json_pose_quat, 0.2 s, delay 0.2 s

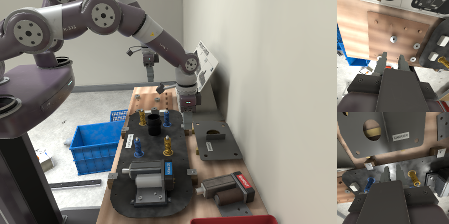R 560 -16 70, 1 -1 -100, 0 -100 1, 20. L 414 365 108, 0 -1 -100, 0 -100 1, 34. Base. Camera 501 -697 497, -1 88 -48, 100 -2 -5
{"right": {"position": [0.560, -0.016, 0.070], "rotation": [0.006, 1.000, 0.000, 0.006], "gripper": 0.020}, "left": {"position": [0.414, 0.365, 0.108], "rotation": [0.004, 1.000, 0.002, 0.002], "gripper": 0.034}, "base": [0.000, 0.000, 0.000]}

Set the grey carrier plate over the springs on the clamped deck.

{"right": {"position": [0.566, -0.016, 0.066], "rotation": [0.006, 1.000, 0.000, 0.003]}, "left": {"position": [0.420, 0.365, 0.105], "rotation": [0.004, 1.000, 0.002, -0.001]}, "base": [0.075, 0.000, 0.000]}
